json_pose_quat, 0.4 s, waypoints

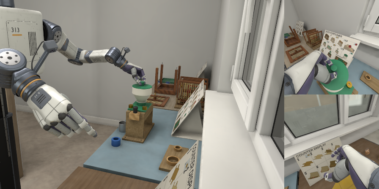R 566 -313 356, 50 50 -71, 71 -71 0, 40, tips 15 9 124, 15 85 125, 6 44 74, -10 40 66, -22 39 59. L 494 438 291, 52 -28 -81, -51 -86 -3, 7, tips 17 -30 124, 17 -59 125, 6 -45 63, -10 -43 56, -22 -42 51. Base. Camera 818 -763 585, -25 93 -28, 96 27 5
{"right": {"position": [0.566, -0.313, 0.356], "rotation": [0.146, -0.853, -0.355, -0.353], "gripper": 0.040, "thumb": [0.015, 0.009, 0.124], "index": [0.015, 0.085, 0.125], "middle": [0.006, 0.044, 0.074], "ring": [-0.010, 0.040, 0.066], "little": [-0.022, 0.039, 0.059]}, "left": {"position": [0.494, 0.438, 0.291], "rotation": [0.067, 0.917, -0.253, 0.301], "gripper": 0.007, "thumb": [0.017, -0.030, 0.124], "index": [0.017, -0.059, 0.125], "middle": [0.006, -0.045, 0.063], "ring": [-0.010, -0.043, 0.056], "little": [-0.022, -0.042, 0.051]}, "base": [0.000, 0.000, 0.000]}

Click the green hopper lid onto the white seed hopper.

{"right": {"position": [0.568, -0.312, 0.355], "rotation": [0.146, -0.854, -0.355, -0.352], "middle": [0.006, 0.043, 0.074], "little": [-0.021, 0.039, 0.059]}, "left": {"position": [0.494, 0.438, 0.278], "rotation": [0.070, 0.919, -0.252, 0.295], "gripper": 0.000, "thumb": [0.018, -0.047, 0.119], "index": [0.018, -0.044, 0.119], "middle": [0.006, -0.044, 0.063], "ring": [-0.011, -0.042, 0.056], "little": [-0.021, -0.041, 0.052]}, "base": [0.000, 0.001, 0.000]}
